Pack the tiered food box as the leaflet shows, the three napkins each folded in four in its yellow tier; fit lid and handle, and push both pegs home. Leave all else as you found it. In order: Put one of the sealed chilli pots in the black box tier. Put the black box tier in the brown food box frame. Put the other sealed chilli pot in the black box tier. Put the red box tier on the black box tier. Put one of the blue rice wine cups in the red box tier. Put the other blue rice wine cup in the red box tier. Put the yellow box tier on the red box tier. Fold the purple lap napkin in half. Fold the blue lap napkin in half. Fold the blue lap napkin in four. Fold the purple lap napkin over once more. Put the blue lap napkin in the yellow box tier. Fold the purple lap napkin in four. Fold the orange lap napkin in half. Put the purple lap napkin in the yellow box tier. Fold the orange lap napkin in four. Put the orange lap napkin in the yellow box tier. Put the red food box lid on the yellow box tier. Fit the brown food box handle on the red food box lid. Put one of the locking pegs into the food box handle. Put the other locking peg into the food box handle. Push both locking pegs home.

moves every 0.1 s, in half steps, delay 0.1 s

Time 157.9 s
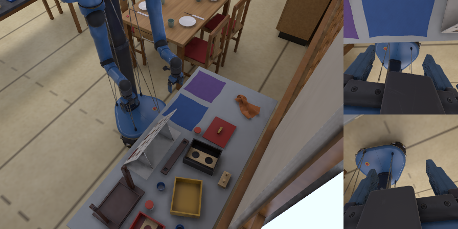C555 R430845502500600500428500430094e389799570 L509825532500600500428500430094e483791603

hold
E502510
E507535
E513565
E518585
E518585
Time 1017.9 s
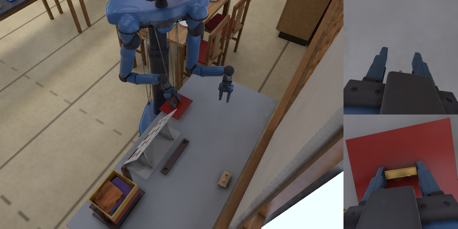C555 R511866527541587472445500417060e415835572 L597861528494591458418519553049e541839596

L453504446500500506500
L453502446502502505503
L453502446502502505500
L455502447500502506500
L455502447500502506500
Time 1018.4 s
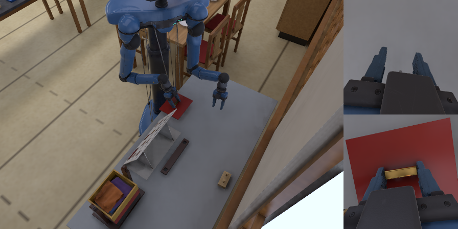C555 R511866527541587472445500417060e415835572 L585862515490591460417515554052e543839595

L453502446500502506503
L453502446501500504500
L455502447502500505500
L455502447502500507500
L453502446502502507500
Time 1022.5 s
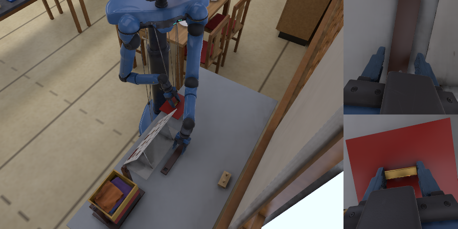C555 R511866527541587472445500417060e415835572 L512874433473590466416496554059e536813532

L492506491
hold
hold
hold
hold
L500502500
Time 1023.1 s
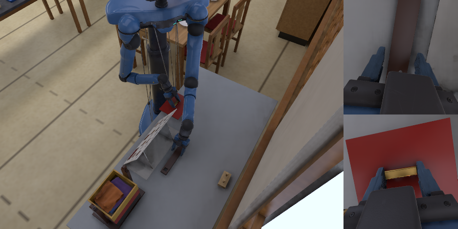C555 R511866527541587472445500417060e415835572 L511875432474590466416496554059e535812531

L499504497
L499506497501500498500
L496506499
L497508497
L497508497
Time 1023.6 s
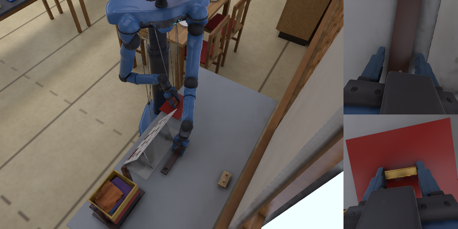C555 R511866527541587472445500417060e415835572 L511877431474591466416497554059e535811530

L497508497
L497508497
L497508497
L499508497
L499506497
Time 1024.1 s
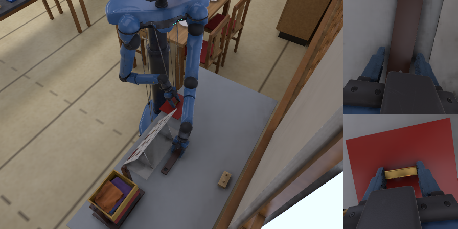C555 R511866527541587472445500417060e415835572 L510879430474591466416497554059e534809528

L499502497
hold
L499500502
hold
hold
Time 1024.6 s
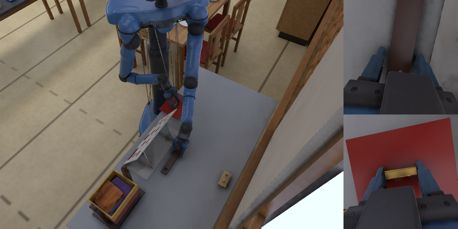C555 R511866527541587472445500417060e415835572 L510880430474591466416497554059e534808527

L500500500500500500460
L500500500500500500460
L500498500500500500460
L500498500500500500460
L500500500500500500460
L500500500500500500490
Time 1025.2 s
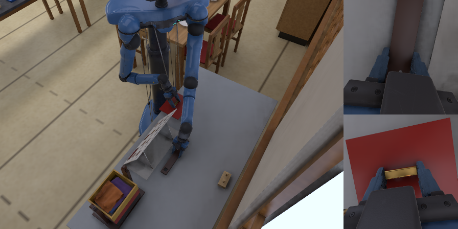C555 R511866527541587472445500417060e415835572 L510880430474591466416497554043e534808527

L499500502500500500490
L499500502500500500490
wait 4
L500496500
L502494501
L502490501
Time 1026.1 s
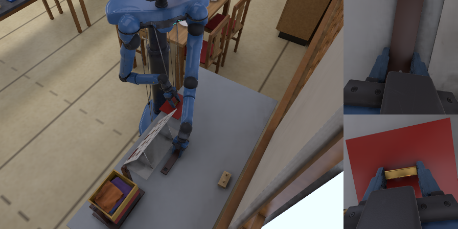C555 R511866527541587472445500417060e415835572 L510880430474591466416497554043e534808527

L501488503
L502486505
L504484506
L512482515
L519482524
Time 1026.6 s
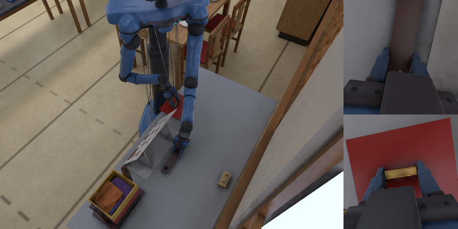C555 R511866527541587472445500417060e415835572 L511876431475591466416497554043e535812531

L524482529
L525482532
L527484532
L527484532
L527486532
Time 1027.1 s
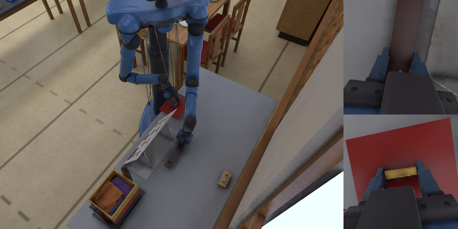C555 R511866527541587472445500417060e415835572 L517872439475591466416497554043e538819538

L528490535
L531492538501500498500
L535492539
L537494540498500499500
L538496543
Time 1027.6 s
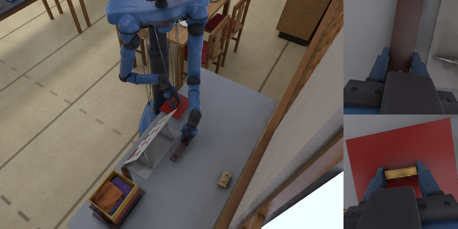C555 R511866527541587472445500417060e415835572 L527869450475591466416498554043e542827550

L538496543
L536496542501502498500
L536498542
L538498545
L538496543498500499500
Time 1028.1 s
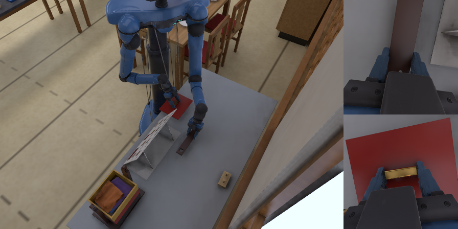C555 R511866527541587472445500417060e415835572 L538868461476591466416498555043e545832561

L538496543
L538496543
L536496542501500498500
L536496542
L538496543
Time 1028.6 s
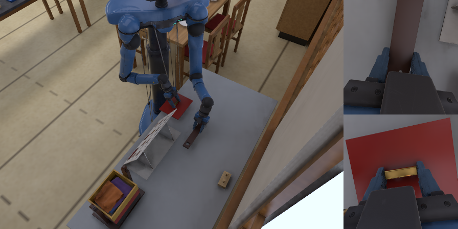C555 R511866527541587472445500417060e415835572 L548868472476591465417500555043e547835569

L538498543498504499500
L538498543499508497500
L538498543499510497500
L539496541499512497500
L539496541499514497500
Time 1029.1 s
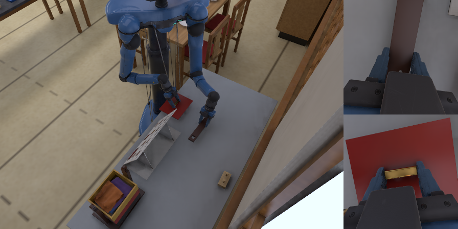C555 R511866527541587472445500417060e415835572 L559867484476591465419501559043e548837577

L539498541499516497500
L539498541497516497500
L539498541497516497500
L539498541499516497500
L539498541499516497500
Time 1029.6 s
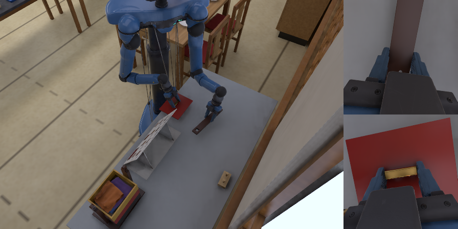C555 R511866527541587472445500417060e415835572 L571867496473590467430505572043e550838582

L536498538499514497500
L531498534499512497500
L524498527498510499500
L518498521500508500500
L511498510
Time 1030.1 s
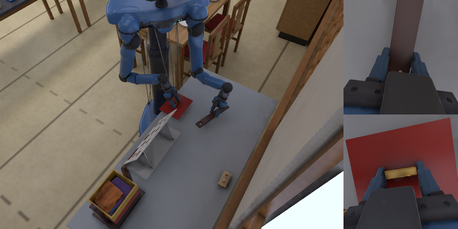C555 R511866527541587472445500417060e415835572 L579866504470590469439507579043e551838584

hold
hold
hold
R499496502 L499496502
R499486502e500488500 L499486502e499490502
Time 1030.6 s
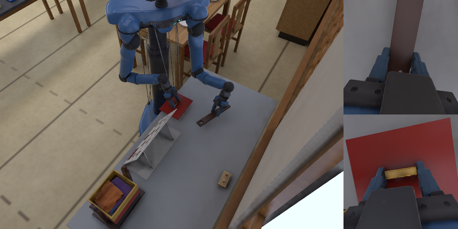C555 R511866527541587472445500417060e415835572 L581866506470590470441507580043e551838583

R500474500e500474500 L500474500e499474502
R500462500e500462500 L500464500e499462502
R499452502e500458500 L499454502e500458500
R499444502e503458499 L499444502e501458498
R500450500e502460501 L500450500e501458498
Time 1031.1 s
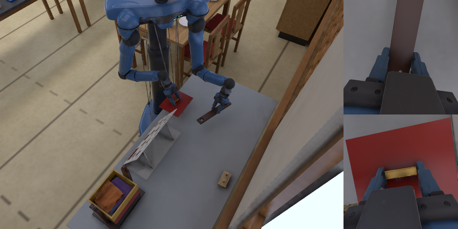C555 R511856527541587472445500417060e415828572 L581857506470590470440507580043e551831583

R500456500e500460500 L500458500e500460500
R500460500e500460500 L500460500e500460500
R500458500e500460500 L500458500e500460500
R500458500e500460500 L500458500e500460500
R497458501e498460499 L500458500e500460500
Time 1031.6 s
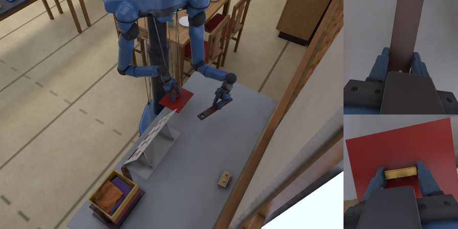C555 R511844527541587472445500417060e415817571 L581845506470590470440507580043e552819583

R497458501e497460501 L500458500e499460502
R500458500e500460500 L499458502e499460502
R500458500e500460500 L499458502e499460502
R500460500e498460499 L500462500e499460502
R499460502e498460499 L498462499e499460502
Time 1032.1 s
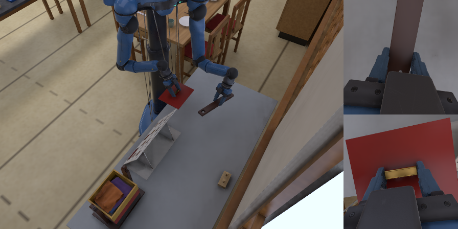C555 R511833527541587472445500417060e415806572 L581833506470590470440507580043e552808583

R499462502e497460501 L498464499e499460502
R500472500e496460501 L500472500e497462503
R500486500e497476501 L499484502e497476503
hold
hold
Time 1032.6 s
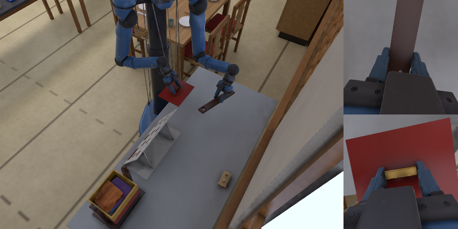C555 R511827527541587472445500417060e415796572 L580827506470590470440507580043e551798584

hold
hold
L500498500
B498499503
B494495510
B488490519
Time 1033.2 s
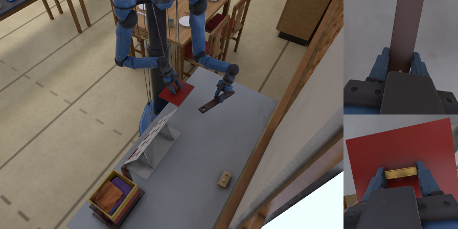C555 R512826528542587473446500416060e414796572 L581827507470590469439507579043e550798585

B482485529
B476480538
B471476546
B468473552
B465470558
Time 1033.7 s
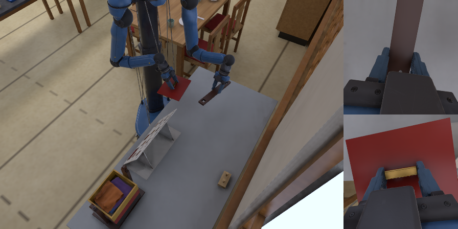C555 R507826540545587478457500410060e406796571 L579827529475590466429507570043e540798599

B462467562
B461465565
B461465567
R496496499 B460465567
B461466564
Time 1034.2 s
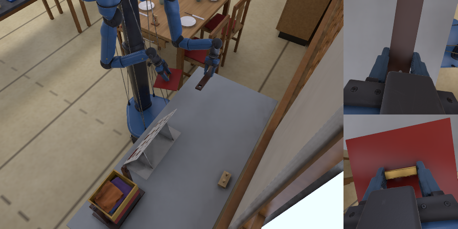C555 R495826561549587490481500402060e391796565 L567827567484590460414507551043e513798625

B463468561
B466471557
B469473551
B474477543
B479482535
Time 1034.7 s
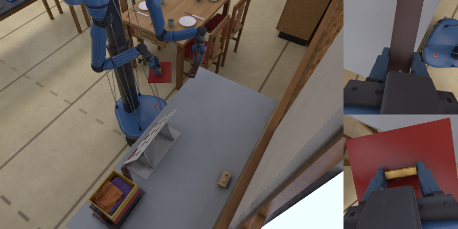C555 R480826575550587501503500400060e377796557 L549826598493590458405507531043e483798643

B484487527
B489492517
B495497507
hold
hold
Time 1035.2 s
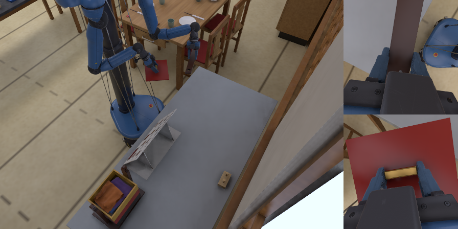C555 R475826579550586505510500400060e372796553 L542826607496590457403507524043e470798648

hold
hold
hold
hold
hold
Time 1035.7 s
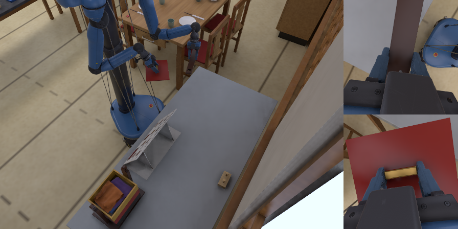C555 R475826579550587505510500400060e372796553 L542826607496590458403507524043e471798648

hold
hold
B500499500
B500496500
B500491500
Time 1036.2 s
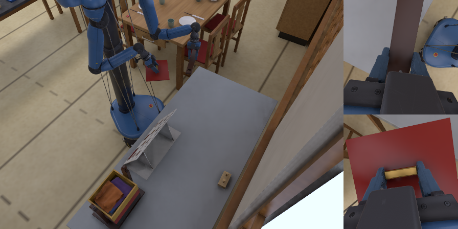C555 R475826579550587505510500400060e372796553 L543827606496590457403507524043e471798648

B500486500
B500481500
B500476500
B500472500
B501468500
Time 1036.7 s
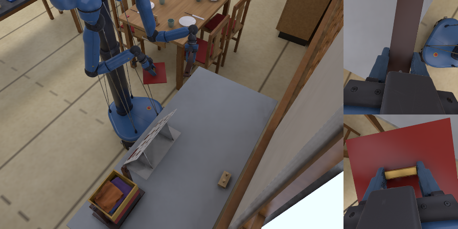C555 R469826569550587505510500400060e366796543 L536827597496590457403507524043e464798638

B501463500
B500459500
B500456500
B500453500
B500450501
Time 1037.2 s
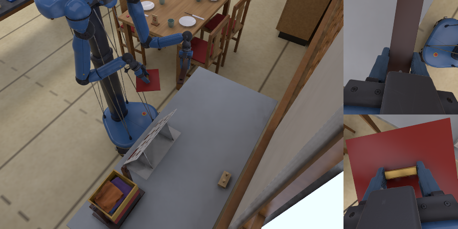C555 R456826550550587504510500400060e354796523 L524827577496590457403507524043e452798619

B501447501
B501444500
B500442500
B500441500
B501440500
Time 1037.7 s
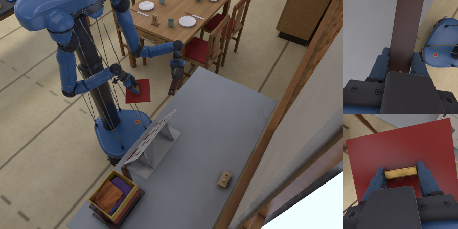C555 R442826526550587505510500400060e340796502 L509827553496590458403507524043e439798598

B501439500
B500438500
B500438500
B501439501
B501440501
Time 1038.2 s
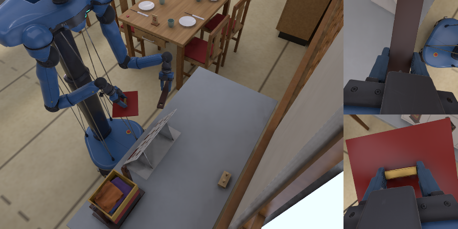C555 R421826494550587505510500400060e319796468 L489826522496590458403507524043e417798563

B500441500
B500442500
B501444500
B501447500
B500450500
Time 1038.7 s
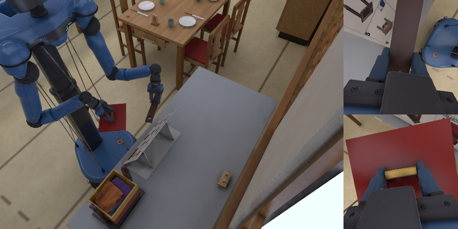C555 R404826467550587505510500401060e302796441 L472826495496590458403507524043e400798536

B500452500
B500455500
B500459500
B500463500
B501467500
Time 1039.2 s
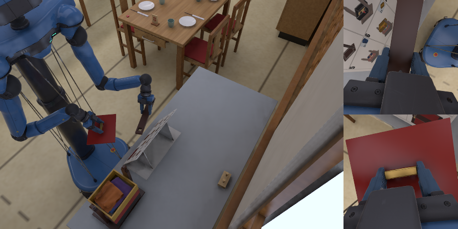C555 R392826448550587505510500401060e291796424 L460826476496591458403507524043e389798520

B501471501
B500476501
B500481500
B500485499
B500490500
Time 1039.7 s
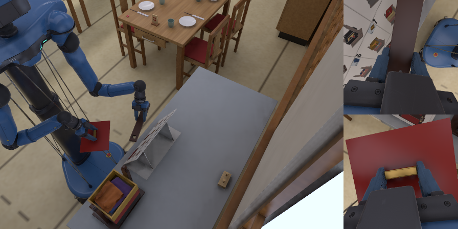C555 R385826437550587505510500401060e283796411 L452826464496591458403507524043e381798507

B500495500
hold
hold
hold
hold
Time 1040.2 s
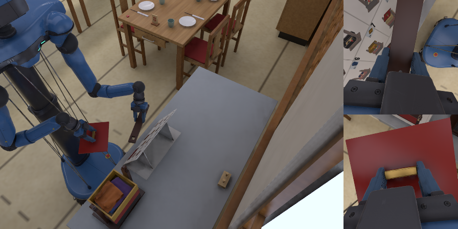C555 R384826435550587505510500401060e282796409 L452827463496590458403507524043e380798504

hold
R498498497
R497496488500504500500
R497494476500510500500
R496492463500514500500
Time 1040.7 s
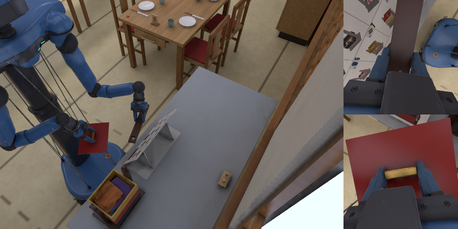C555 R384826433550587503507500400060e281795409 L451827463496590458403507524043e380798504

R496492451500516500500
R493490443499520498500
R493488439499522498500
R493488436500522500500
R493488436500522500500
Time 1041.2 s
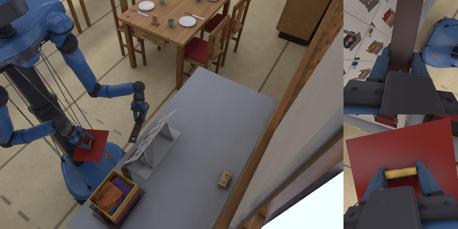C555 R382823417550587494488500401060e277794415 L451826463496590458403507524043e380798504

R494490438499522498500
R496490437499522498500
R499490437500522500500
R501490436500522500500
R502492435498520501500
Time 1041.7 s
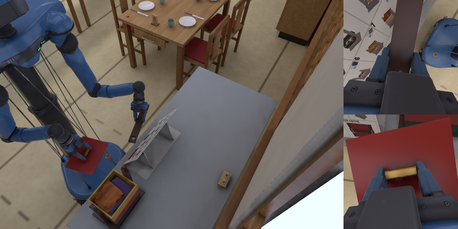C555 R381821399548586484467501405060e278795422 L451827463496590458403507524043e380798504

R505492436498520501500
R506494437500520500500
R509494438499518498500
R514494439499518498500
R521494442500516500500
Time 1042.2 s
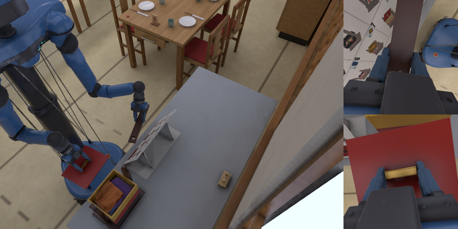C555 R383820383545586476453500412060e286797425 L452827463496590458403507524043e380798504

R530496449498510501500
R538496455498506501500
R542496465500504500500
R541496472
R534498479499502498500
